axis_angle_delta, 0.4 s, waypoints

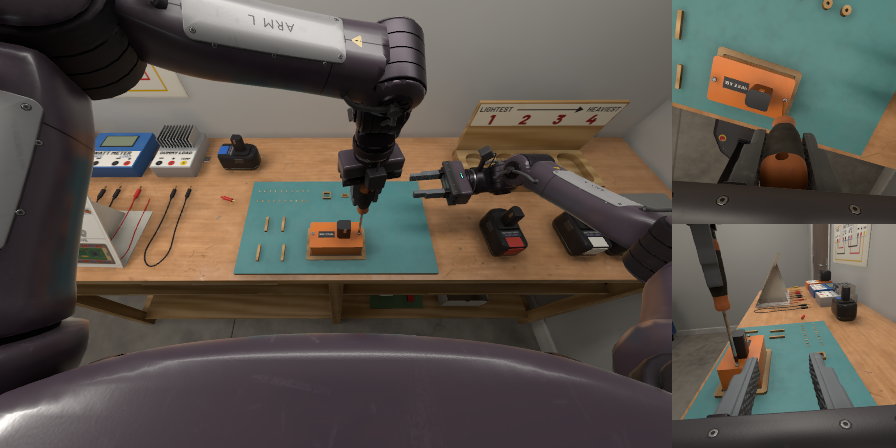R 547 -213 1038, 0 99 -11, 100 0 0, 46. L 452 -65 1110, 0 0 -100, 21 -98 0, 33. Base. Head 0 58. Camera 126 -3 1529, 53 0 -85, 0 -100 0

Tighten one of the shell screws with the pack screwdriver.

right position: 0.0 0.0 0.0; rotation: -0.44 -0.10 0.89 0.2
left position: -0.1 -0.1 0.0; rotation: 0.00 -0.01 1.00 51.7; gripper: 2.4
base: 0.0 0.0 0.0
head: -0.1 -0.1
